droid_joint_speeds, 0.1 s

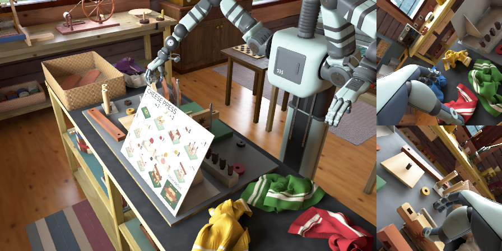R joints 156 42 -25 100 2 -5 -36, 481 -510 970, 0 0 -100, 97 -25 0, 43, tips 13 11 104, 20 67 106, 5 67 105, -8 34 55. L joints 160 -16 -77 128 -67 -22 -23, 359 367 1156, 0 0 -100, -100 0 0, 81, tips 13 10 103, 18 -89 104, 3 -89 105, -11 -90 102. Torso joints 736. Base. Camera 1167 745 1633, -48 -68 -55, -82 58 0

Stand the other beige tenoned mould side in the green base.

[-0.15, 0.18, -0.07, -0.21, -0.01, 0.15, 0.07, 0.47, 0.000, 0.000, 0.000, 0.000, 0.000, 0.000, 0.000, 0.000, 0.000, 0.000, 0.000, 0.000, 0.00, 0.01, 0.00, 0.00, 0.00, 0.00, 0.00, 0.00, 0.000, 0.000, 0.000, 0.000, 0.000, 0.000, 0.000, 0.000, 0.000, 0.000, 0.000, 0.000, 0.000, 0.000, 0.000, 0.00]
